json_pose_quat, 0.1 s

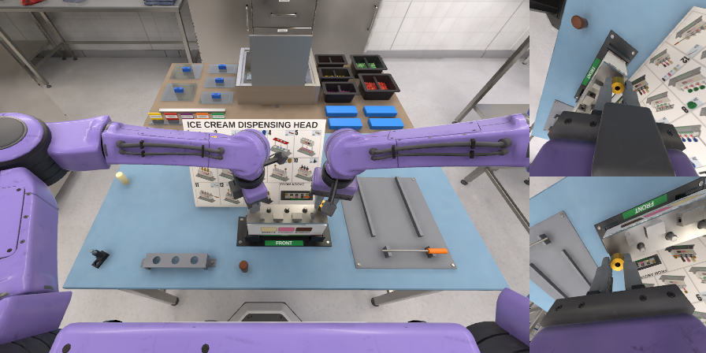R 404 -158 166, 0 0 -100, 19 98 0, 23. L 404 34 167, 0 0 -100, 91 41 0, 22. Base. Head 0 55. Camera 123 -1 693, 57 0 -82, 0 -100 0
{"right": {"position": [0.404, -0.158, 0.166], "rotation": [0.001, -0.094, -0.996, -0.001], "gripper": 0.023}, "left": {"position": [0.404, 0.034, 0.167], "rotation": [0.002, 0.543, 0.840, 0.000], "gripper": 0.022}, "base": [0.000, 0.000, 0.000], "head": [0.001, 0.958]}

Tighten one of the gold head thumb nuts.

{"right": {"position": [0.403, -0.157, 0.167], "rotation": [0.003, -0.332, -0.943, -0.001], "gripper": 0.000}, "left": {"position": [0.404, 0.035, 0.166], "rotation": [0.001, 0.730, 0.684, 0.002], "gripper": 0.000}, "base": [0.000, 0.000, 0.001], "head": [0.001, 0.955]}
